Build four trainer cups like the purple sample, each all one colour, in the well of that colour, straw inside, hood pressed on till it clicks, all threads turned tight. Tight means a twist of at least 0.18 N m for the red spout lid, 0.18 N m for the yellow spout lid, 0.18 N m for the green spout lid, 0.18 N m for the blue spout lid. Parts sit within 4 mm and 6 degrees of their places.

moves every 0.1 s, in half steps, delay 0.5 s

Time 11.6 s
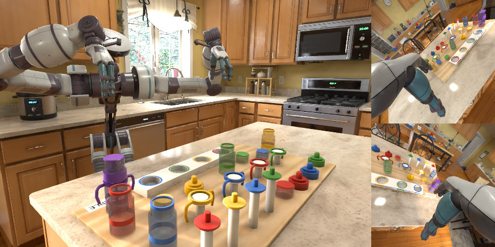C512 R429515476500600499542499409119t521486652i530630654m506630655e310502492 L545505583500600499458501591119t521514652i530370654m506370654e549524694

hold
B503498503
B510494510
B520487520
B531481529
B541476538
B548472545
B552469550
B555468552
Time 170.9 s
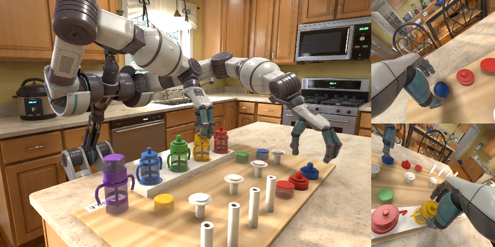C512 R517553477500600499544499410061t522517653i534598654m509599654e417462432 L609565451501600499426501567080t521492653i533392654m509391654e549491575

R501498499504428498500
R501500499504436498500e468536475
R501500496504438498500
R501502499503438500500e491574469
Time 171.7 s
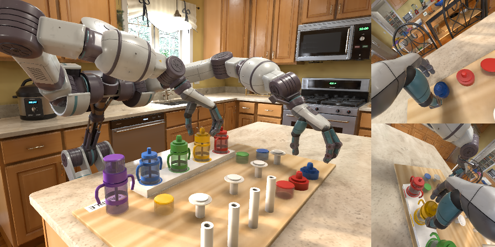C512 R516553478501600498599500514061t522517653i534598654m509599654e393475416 L609565451501600499426501567080t521492653i533392654m509391654e549491575

R501502501501426501500
R501500501501426501500e558548511
R501500501502434504500
R501500501502460504500
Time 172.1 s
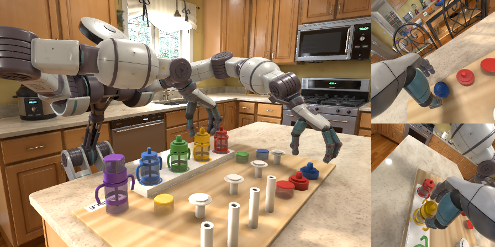C512 R516553477502600498582500558061t522517653i534598654m509599654e395494411 L609565451501600499426501567080t521492653i533392654m509391654e549491575

hold
hold
hold
R500500500500500500500
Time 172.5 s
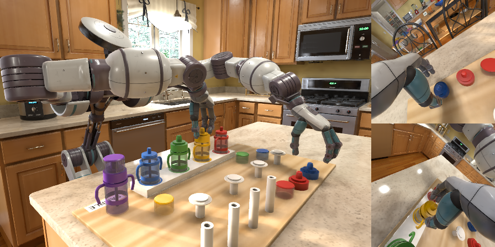C512 R517553477502600499541500591061t522517653i534598654m509599654e405505412 L609565451501600499426501567080t521492653i533392654m509391654e549491575

hold
R500508500t500504500i500496500m500496500
R497518500t500505500i500495500m500495500
R497518500t500505500i500495500m500495500
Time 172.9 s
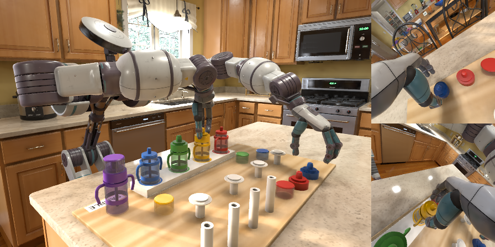C512 R517553477501600499530500595061t522517653i534598654m509599654e407506413 L609565451501600499426501567080t521492653i533392654m509391654e549491575

R500510500t500499500i500495500m499500500
R500504500t500499500i499500500
Rt501514498i499494499m500493498
R500504500500510500500t502528495i499488498m500487497e491492497
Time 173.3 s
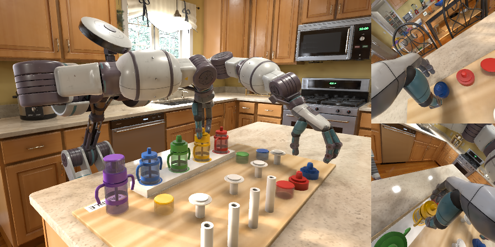C512 R517554477501600499530500595057t522519653i534596655m509596654e407507413 L609565451501600499426501567080t521492653i533392654m509391654e549491575

R500506500500526500500t503536491i499482496m500483495e479484493
R499508499500546500500
R499510499500566500500t503535491i498481496m499481495e449460487
R500510500500576500500t503535491
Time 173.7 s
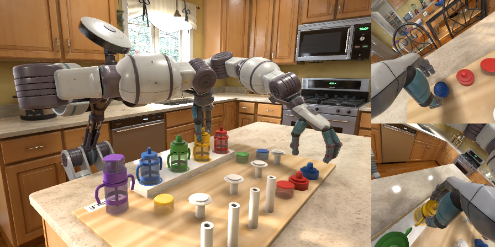C512 R516556477501600499530500595054t522520653i534593655m509595654e407508413 L609565451501600499426501567080t521492653i533392654m509391654e549491575

R499510501500574500500
R499512499501568499500
R499512499500564497500e478438509
R499512499500564500500
